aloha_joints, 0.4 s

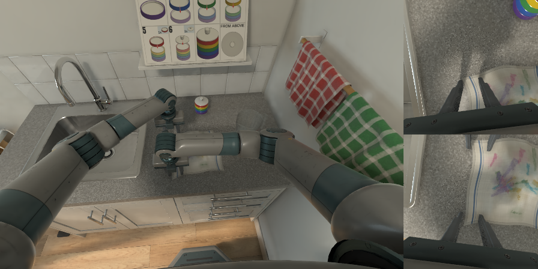R joints 54 7 -88 94 47 -89 86, 497 78 927, 12 0 -99, 2 -100 0, 44. L joints 56 14 -69 65 53 -84 50, 696 90 927, 5 0 -100, 6 -100 0, 44. Torso joints 944. Base. Head -5 52. Camera 132 -6 1662, 61 -5 -79, -9 -100 0
[0.973, 0.239, -1.197, 1.135, 0.918, -1.464, 0.874, 0.35, 0.935, 0.119, -1.538, 1.644, 0.814, -1.558, 1.492, 0.34, 0.944, 0.000, 0.000, 0.000, -0.088, 0.909]

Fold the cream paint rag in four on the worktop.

[0.968, 0.233, -1.198, 1.117, 0.914, -1.452, 0.865, 0.35, 0.928, 0.117, -1.541, 1.630, 0.808, -1.547, 1.485, 0.34, 0.944, 0.000, 0.000, 0.000, -0.089, 0.909]
